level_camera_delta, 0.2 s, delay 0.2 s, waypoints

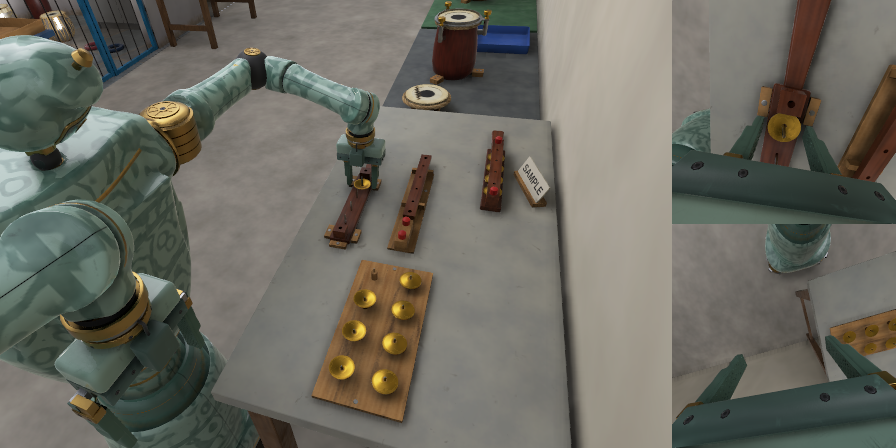R -224 440 235, 0 100 0, 38 0 93, 110. L 19 683 902, 0 100 1, 95 1 -32, 55. Base. Camera 713, -5 68 74, 100 7 0

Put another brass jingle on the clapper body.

R500501499 L504459482499500500500 B499499500
